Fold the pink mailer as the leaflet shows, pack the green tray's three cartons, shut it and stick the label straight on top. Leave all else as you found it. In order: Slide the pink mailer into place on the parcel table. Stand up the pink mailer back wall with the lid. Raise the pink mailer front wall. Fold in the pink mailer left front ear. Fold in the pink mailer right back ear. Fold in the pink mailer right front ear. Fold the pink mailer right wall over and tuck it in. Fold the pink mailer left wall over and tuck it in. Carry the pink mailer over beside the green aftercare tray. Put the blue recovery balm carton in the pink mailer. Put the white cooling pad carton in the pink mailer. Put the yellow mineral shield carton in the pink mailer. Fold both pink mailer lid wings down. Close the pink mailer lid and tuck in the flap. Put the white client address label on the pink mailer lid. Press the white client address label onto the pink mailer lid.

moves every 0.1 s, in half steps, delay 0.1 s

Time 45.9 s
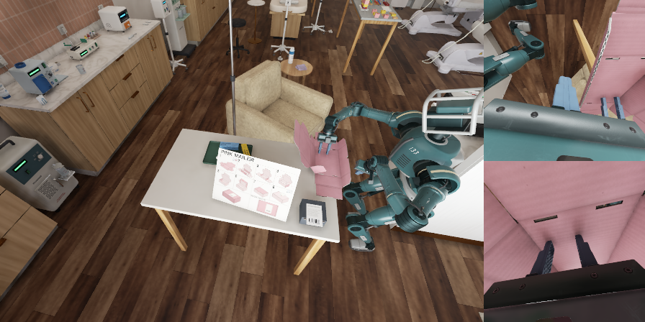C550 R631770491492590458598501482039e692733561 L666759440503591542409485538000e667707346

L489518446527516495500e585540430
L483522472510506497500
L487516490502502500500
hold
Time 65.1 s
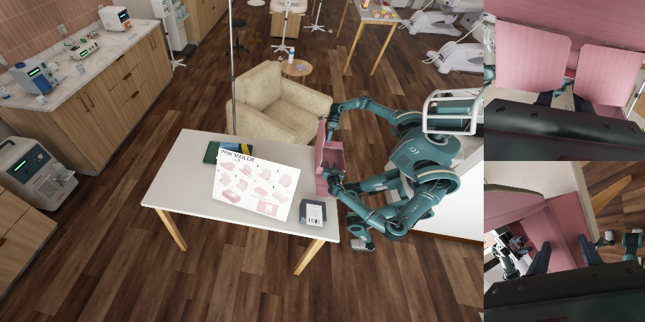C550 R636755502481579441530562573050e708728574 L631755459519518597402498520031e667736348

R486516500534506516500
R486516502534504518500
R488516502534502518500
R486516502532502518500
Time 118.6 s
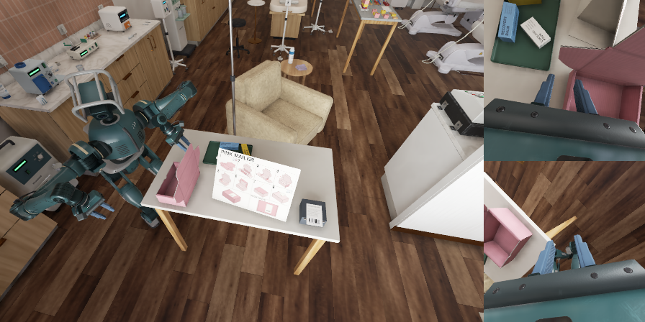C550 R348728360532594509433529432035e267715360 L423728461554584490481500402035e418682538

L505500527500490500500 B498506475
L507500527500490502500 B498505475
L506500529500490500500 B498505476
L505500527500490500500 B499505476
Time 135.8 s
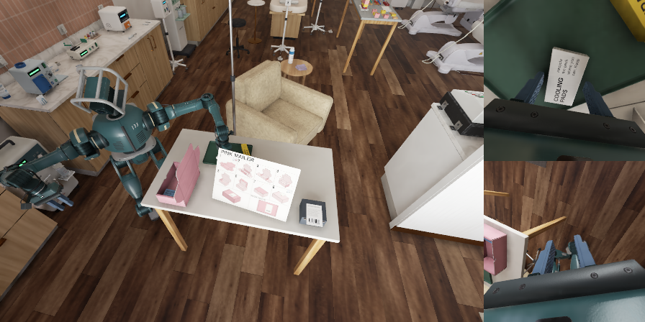C550 R298728369533594495411529465035e224715402 L470769482500600500565500424071e442712552

hold
L500500500500500500495
hold
hold
L500500500500500500495
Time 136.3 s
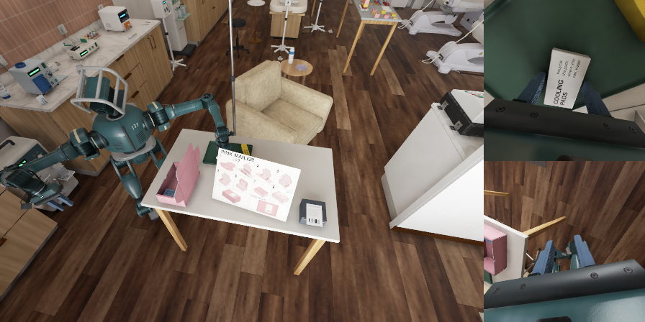C550 R298728369533594495411529465035e224715402 L470770482500600500565500424066e442712552

hold
L500500500500500500495
hold
L500500500500500500495
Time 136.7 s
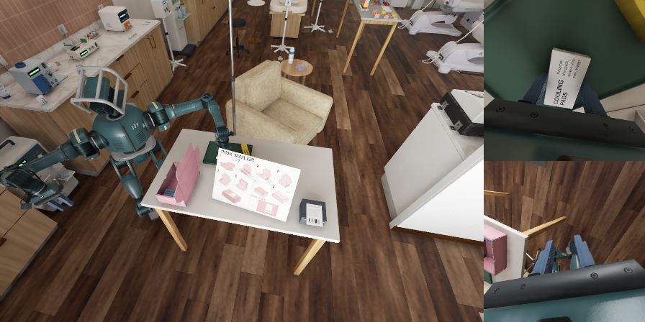C550 R298728369533594495411529465035e224715402 L470770482500600500565500424056e442712552

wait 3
L500500500500500500495
hold
hold
L500448500
L496398500
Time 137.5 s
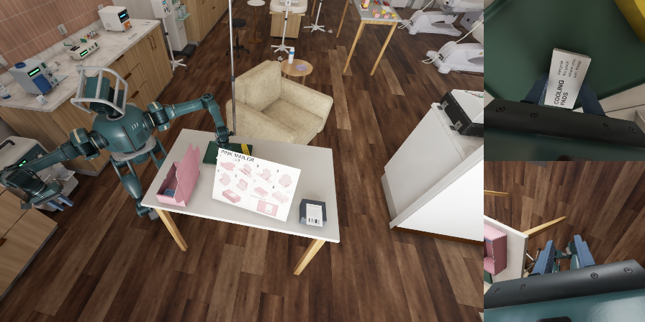C550 R298728369533594495411529465035e224715402 L470770482500600500565500424054e442712552

L473386503500510500500e496474501
L449404508502522500500
L418430510502534500500
L394458513500544500500
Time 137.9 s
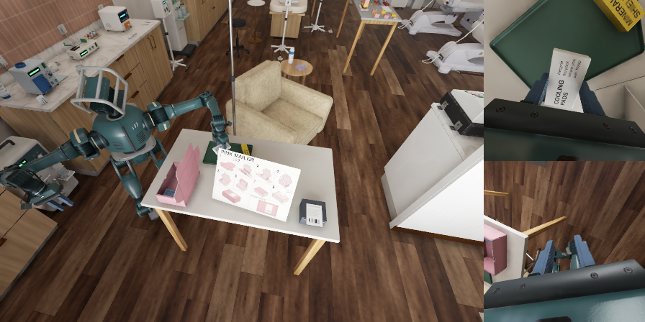C550 R298728369533594495411529465035e224715402 L464748483500600500559500420054e441708553

L385476514500548500500
L381482513502550502500
L379482513502550502500
L379482513500550502500
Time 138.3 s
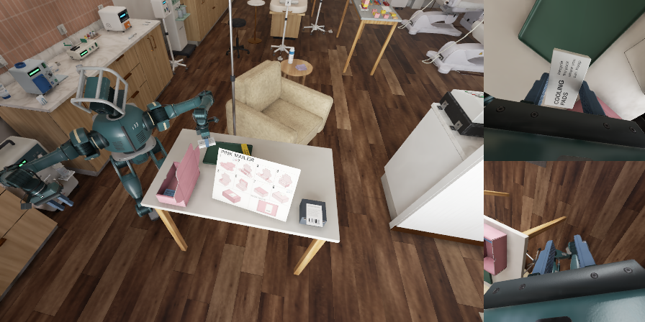C550 R298728369533594495411529465035e224715402 L440741486501600500528500404054e440709557

L378484509500550502500
L383488498502548502500e503454472
L412498463502538502500
L442506428500524502500
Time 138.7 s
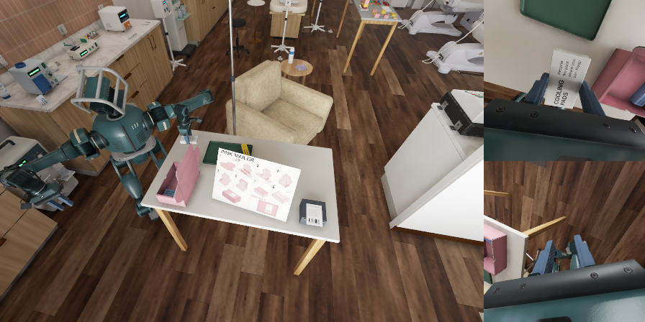C550 R298728369532594495411529465035e224715402 L414737488501600500491500400054e440704555

L472516400500512502500
L493522382
L501524377e498460387
L503524377e492470390
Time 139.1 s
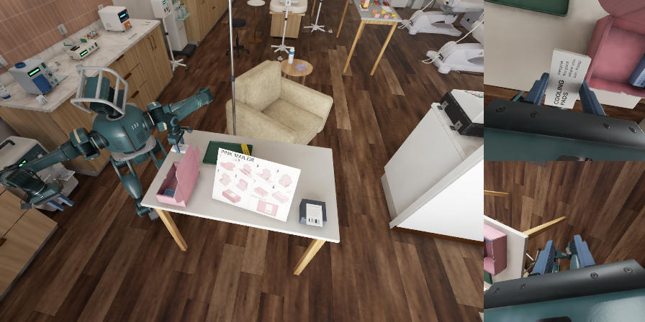C550 R298728369532594495411529465035e224715402 L407740468501600501479501402054e442691534

L503524377e488482390
L503526375e483494391
L503526377e477502392
L504524386e472506400
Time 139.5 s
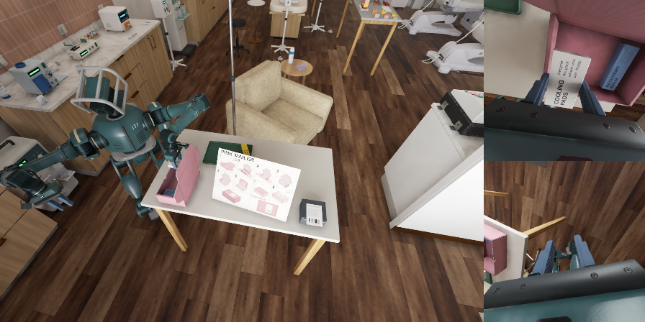C550 R298728369532594495411529465035e224715402 L407745442500600501480501402054e439686510

L503516428
L500508472
hold
hold
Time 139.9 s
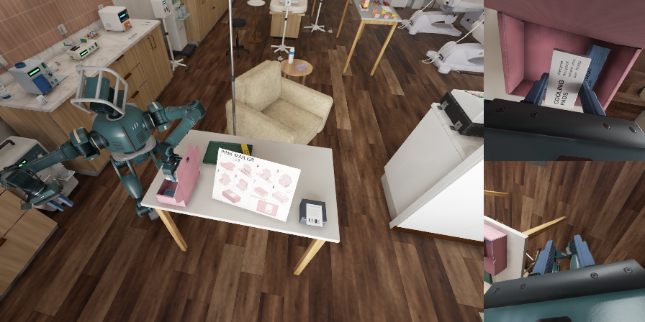C550 R298728369533594495411529465035e224715402 L408748426501600500480500402054e435687496

hold
hold
L502502500
hold
hold
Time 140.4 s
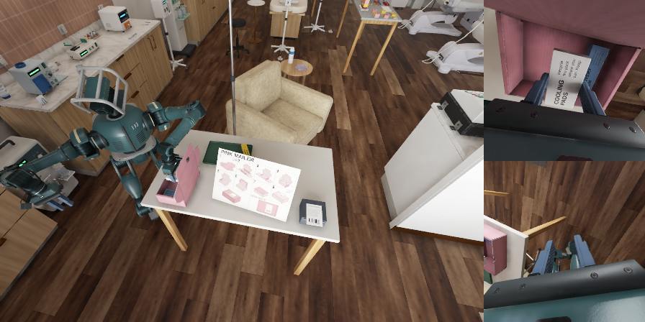C550 R298728369533594495411529465035e224715402 L408748426500600500480500402054e435687496

hold
L504512500
L508526499
L508550499
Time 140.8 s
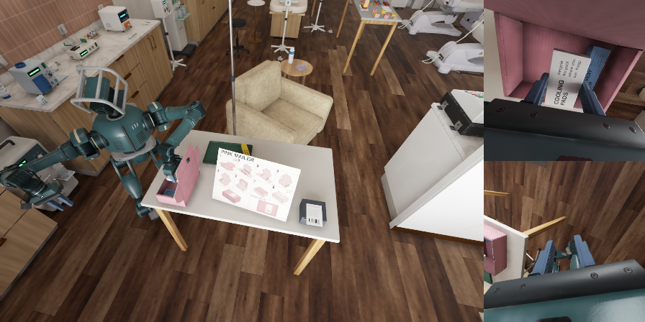C550 R298728369533594495411529465035e224715402 L408750426500600500480500402054e436688496

L504570499
L500580500
L500572500
L500552500e503516492
